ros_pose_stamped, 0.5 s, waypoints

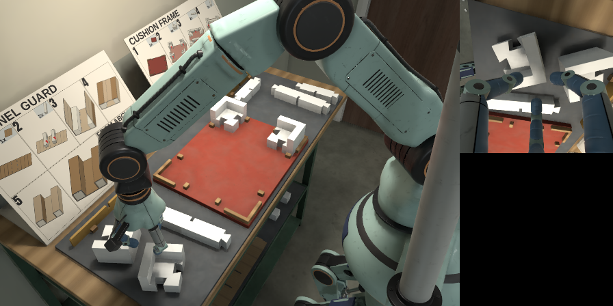R 380 364 104, -1 -1 -100, 96 -29 0, 43, tips 0 -29 147, 26 15 147, -26 15 147. Base. Camera -5 645 782, 39 -60 -70, -85 -53 -1
pose: {position: {x: 0.3798, y: 0.3643, z: 0.1035}, orientation: {x: 0.803, y: 0.597, z: -0.005, w: 0.001}}
gripper: {position: 0.0433}
thumb: {thumb_x: 0.0000, thumb_y: -0.0294, thumb_z: 0.1465}
index: {index_x: 0.0258, index_y: 0.0150, index_z: 0.1466}
middle: {middle_x: -0.0256, middle_y: 0.0149, middle_z: 0.1466}
base: {forward: 0.0000, left: 0.0000, turn_left: 0.000}

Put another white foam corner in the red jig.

pose: {position: {x: 0.3813, y: 0.3645, z: 0.0863}, orientation: {x: 0.802, y: 0.597, z: -0.004, w: 0.000}}
gripper: {position: 0.0376}
thumb: {thumb_x: 0.0000, thumb_y: -0.0245, thumb_z: 0.1465}
index: {index_x: 0.0218, index_y: 0.0120, index_z: 0.1466}
middle: {middle_x: -0.0216, middle_y: 0.0119, middle_z: 0.1466}
